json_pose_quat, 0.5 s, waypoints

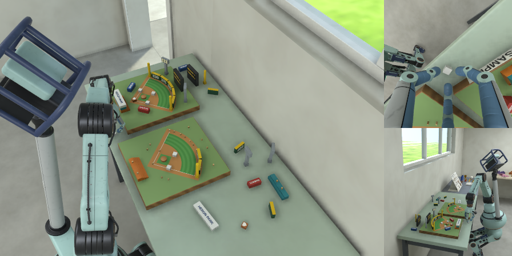R 258 443 39, 1 0 -100, 99 13 1, 35, tips 0 -25 147, 22 13 146, -22 13 146. Base. Camera -77 -582 1154, 41 54 -74, 79 -61 -1
{"arm": {"position": [0.258, 0.443, 0.039], "rotation": [0.003, 0.661, 0.751, 0.003], "gripper": 0.035, "thumb": [0.000, -0.025, 0.147], "index": [0.022, 0.013, 0.146], "middle": [-0.022, 0.013, 0.146]}, "base": [0.000, 0.000, 0.000]}

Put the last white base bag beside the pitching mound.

{"arm": {"position": [0.259, 0.443, 0.018], "rotation": [-0.001, 0.664, 0.748, -0.002], "gripper": 0.028, "thumb": [0.000, -0.021, 0.147], "index": [0.019, 0.011, 0.146], "middle": [-0.019, 0.011, 0.146]}}
